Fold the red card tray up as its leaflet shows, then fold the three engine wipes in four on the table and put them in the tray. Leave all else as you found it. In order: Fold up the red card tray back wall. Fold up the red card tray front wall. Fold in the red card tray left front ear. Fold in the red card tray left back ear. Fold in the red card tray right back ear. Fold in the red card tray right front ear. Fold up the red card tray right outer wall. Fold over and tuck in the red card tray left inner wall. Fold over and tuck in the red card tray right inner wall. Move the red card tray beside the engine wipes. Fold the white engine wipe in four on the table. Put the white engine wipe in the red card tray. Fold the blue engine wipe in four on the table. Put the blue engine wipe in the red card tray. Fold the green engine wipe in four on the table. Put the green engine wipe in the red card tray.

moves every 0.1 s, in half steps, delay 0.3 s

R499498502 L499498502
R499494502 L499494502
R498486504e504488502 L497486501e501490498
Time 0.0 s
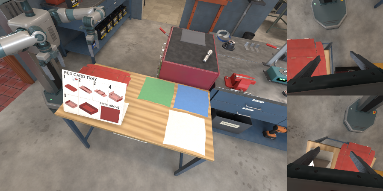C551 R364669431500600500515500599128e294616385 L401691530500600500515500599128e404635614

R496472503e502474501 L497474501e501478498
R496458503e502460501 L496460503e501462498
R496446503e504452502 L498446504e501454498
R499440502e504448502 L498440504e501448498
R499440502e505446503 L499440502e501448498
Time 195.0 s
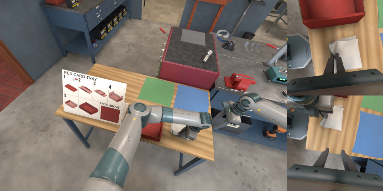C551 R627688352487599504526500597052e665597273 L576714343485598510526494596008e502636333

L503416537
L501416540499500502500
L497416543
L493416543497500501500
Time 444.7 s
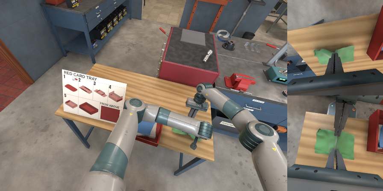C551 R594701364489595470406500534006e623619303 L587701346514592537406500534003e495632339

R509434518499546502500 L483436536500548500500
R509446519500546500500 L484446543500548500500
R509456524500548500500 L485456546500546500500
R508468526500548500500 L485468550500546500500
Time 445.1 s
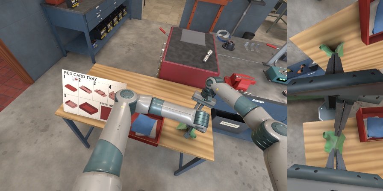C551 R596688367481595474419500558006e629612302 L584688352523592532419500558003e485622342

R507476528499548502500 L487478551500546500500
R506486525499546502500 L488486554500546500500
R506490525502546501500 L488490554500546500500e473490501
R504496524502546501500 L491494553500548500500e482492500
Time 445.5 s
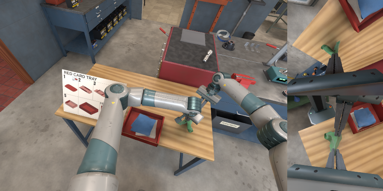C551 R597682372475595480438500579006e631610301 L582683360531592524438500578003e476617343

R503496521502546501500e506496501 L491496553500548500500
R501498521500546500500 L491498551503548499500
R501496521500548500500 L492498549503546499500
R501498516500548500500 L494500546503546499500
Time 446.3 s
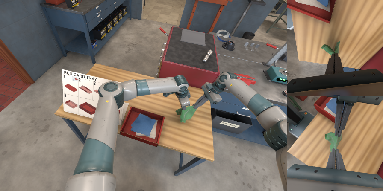C551 R598682380468595496490500599004e637608299 L579682378539592504489500599002e474616343

R495502496500544500500 L499502526503544499500
R496502494500532500500 L500502513502530501500
L499500506
hold
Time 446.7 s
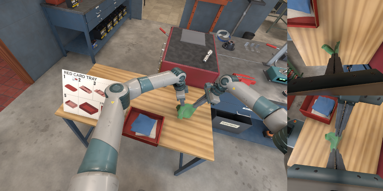C551 R598682381468595506517500599004e644607295 L579682385539592493517500598002e481618343

hold
hold
hold
hold
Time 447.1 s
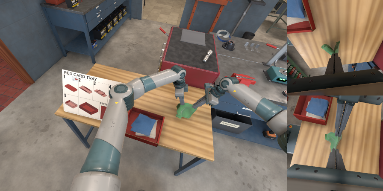C551 R598682381469595508524500597004e645607294 L579682386538592490524500597002e483618343

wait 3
R498516490504500500500 L496516489504500497500
R496534480508500497500 L496534480508502497500
R499546464512500497500 L496548465512500497500
R502544453515500496500 L502544453515500496500
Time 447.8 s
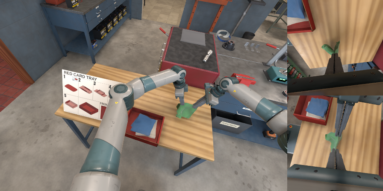C551 R598682381469595508524500597004e646607294 L579682386538592491524500597002e483618343

R510536436517500497500 L508536435516500494500e463524498
R514528423517500497500e572498445 L514528423516500494500e468516498
R514520414517500497500e573494439 L514520414518500495500
R511514415515500496500e566490440 L514514414515500496500
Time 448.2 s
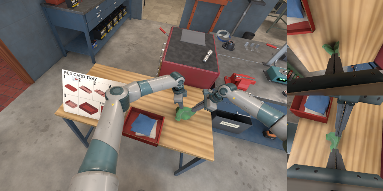C551 R598690375471594515524492597004e655610288 L579690380540592497524492597002e475623342

R506508436510500498500 L507508437511502496500
hold
hold
hold
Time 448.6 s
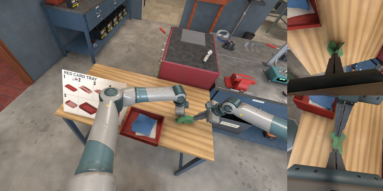C551 R600694361473593525524481595004e667608277 L582694366542590507523482596002e470624342

hold
hold
hold
R499502469508500497500 L500502467507500499500
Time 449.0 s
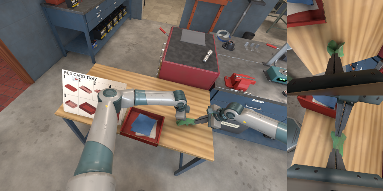C551 R600694359473593525524481595004e668608276 L582694364543590507524481595002e470625342

R499512440515500496500 L498510439515500496500
R497522417520500494500 L495522416520500494500
R493530413522500495500 L493530413523500493500
R488540417522498495500 L490540418523500493500
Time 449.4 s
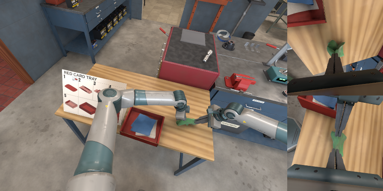C551 R600695357474593527524479595004e671608274 L582695362543590509524479595002e469625342

R484546426522498495500 L487548425522500495500
R484550435522500495500 L486548436520500494500
R483550443522500495500 L487548443520500494500
R485546451520500496500 L487546452520500494500
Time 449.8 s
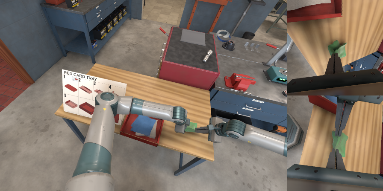C551 R599701343477589539522465591004e677614264 L581700348546586521523465591002e465633340

R487538461518500495500e504558473 L490540460518500495500e497552479
R491524476512500497500e501536483 L492526474512500497500e498532486
L495512487e501514494
Le501504498
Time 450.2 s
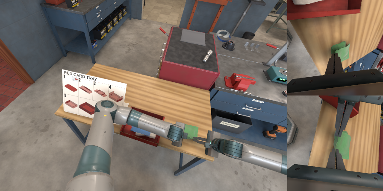C551 R597709333480584550521454586004e679626258 L579709338549581532521454586002e464644336

hold
hold
hold
R499498502500500500510 L501494503500500500511
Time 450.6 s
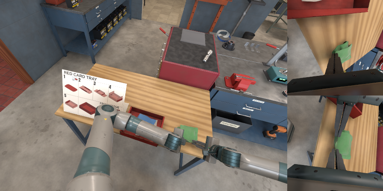C551 R596711331481582554521450584004e680628257 L578712336550579535521450584002e464646335

R501494507500500500520 L501492507500500500522
R502490510 L501488512
R500488509 L501490507
R496486489493500501500 L495486491496500500500
R490484469488500503504 L490484469488500501504
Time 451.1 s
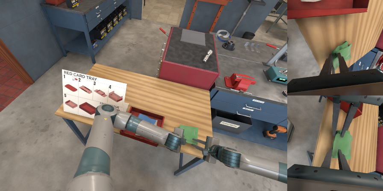C551 R597711332481582554521450584024e680628257 L578711337550580535521450584024e464645335

R486472454480500504500 L486472454480500504500
R485466451478500505500 L487464452477500507500
R490470464482500505500e503460508 L492470465482500505500
Re501472507 L494484480
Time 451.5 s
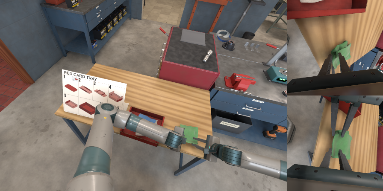C551 R596709330480584550521454586028e680624257 L578709335549581532521454586028e463643336

hold
hold
hold
hold
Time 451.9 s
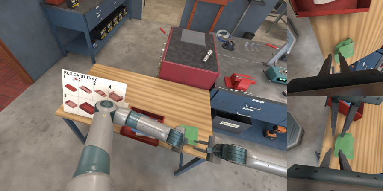C551 R595705324478588543523462590028e681619258 L576705329547585524522462590028e463640337

hold
R497498501
hold
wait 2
R520486496496500503503 L502488496497500505504
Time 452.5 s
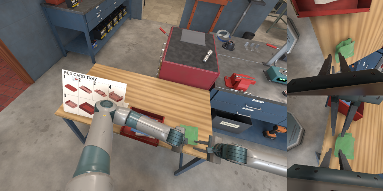C551 R595705325477588542522462590028e681619258 L576705329547585524522463590028e463640337

R540474490491500505506 L503478495495500511510
R559466488488500507500 L508472497493498519500
R564464486487500509503 L511476501493494523506
R564466490487500509500 L514480507493492530500
R565466493487500509504 L516484512491490533506e595448514
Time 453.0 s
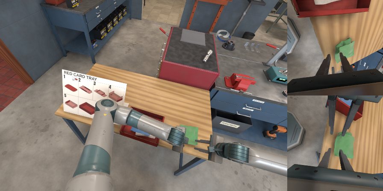C551 R599703324476589540523465591034e684615254 L577703329544587522523465591038e467637339

R566470496488500507500 L520488514489490537500
R567474498489500508503 L522494515489492537506
R568478501489500508500 L524498516491494538500
R569480504489498508504e513484468 L524502516491494538504e572482492
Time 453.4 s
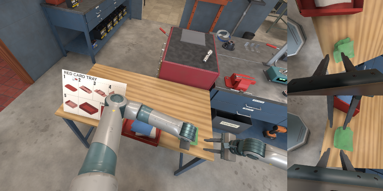C551 R610697322471590533525474593041e689608245 L579700331527594519524474593050e482628341

R566480505489498508500e510488474 L522506515492494536500e606482481
R568480506489498508504e508494477 L520510514493496534500
R566480505491500509500e507498481 L517510510494498531500
R565482504491500509500 L512512508494498526500
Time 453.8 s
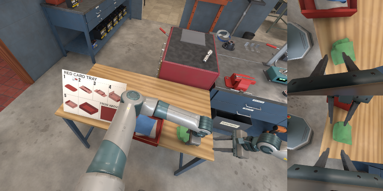C551 R622694323466590527525481595048e691605238 L584700334505599514525485596060e499624340

R543486503 L507506503
R520490500
hold
L496498498500500500500
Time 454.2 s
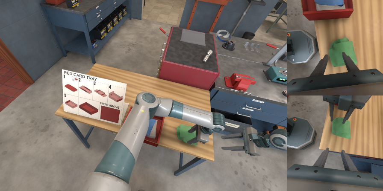C551 R634691324461589522526488596052e693604234 L587702336486599510525494597060e513623336

L498498499
hold
hold
R498498499 L503514495501498498497
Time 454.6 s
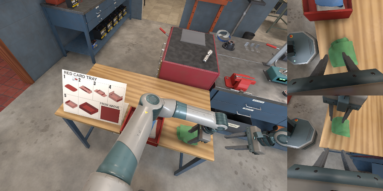C551 R635690324460589521526489596052e693604234 L587702336485598509525495597060e513623336

L505530489503494499496
L509542486503492499500
L508542488502492501500
L506536492500494500500
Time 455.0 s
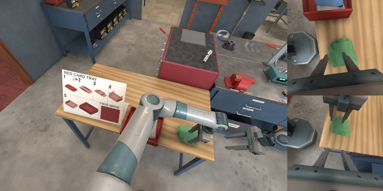C551 R636690324460589521526489596052e693604234 L588704335485598509525495597056e514624335

L502530496
L499522497
L498516499501500498500
L498510499
